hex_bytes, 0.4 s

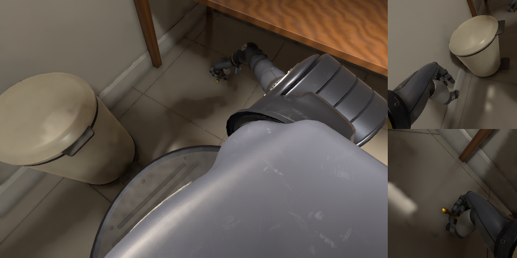R 131 725 635, 0 100 0, -91 0 40, 3, tips 18 33 107, 18 60 107, 6 43 74, -10 40 66, -21 39 60. L -470 307 -36, 0 100 0, 18 0 -98, 10, tips 15 -29 124, 15 -64 125, 7 -44 74, -10 -40 66, -21 -39 60. Base. Head -45 65. Camera 720, 0 91 42, 100 0 0

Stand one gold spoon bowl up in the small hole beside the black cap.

800800800800800800FE780081280080F7CE7FF800800800800800800800800800800800800800800800E5E800800800800800800800800800800800800800800800800800800800800
